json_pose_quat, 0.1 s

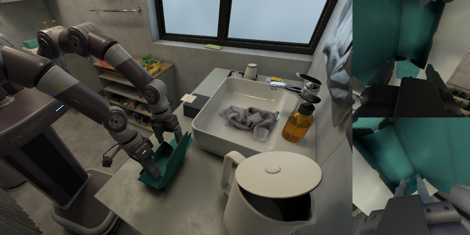R 612 -36 68, 41 -7 -91, 83 -39 40, 31. L 619 110 59, 17 -8 -98, -97 16 -18, 84. Base. Camera 816 -295 559, -28 71 -64, 95 31 -7
{"right": {"position": [0.612, -0.036, 0.068], "rotation": [0.143, 0.821, 0.531, 0.154], "gripper": 0.031}, "left": {"position": [0.619, 0.110, 0.059], "rotation": [0.041, -0.640, 0.762, -0.087], "gripper": 0.084}, "base": [0.000, 0.000, 0.000]}

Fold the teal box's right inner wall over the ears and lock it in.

{"right": {"position": [0.612, -0.038, 0.062], "rotation": [0.145, 0.820, 0.532, 0.153]}, "left": {"position": [0.622, 0.110, 0.057]}}
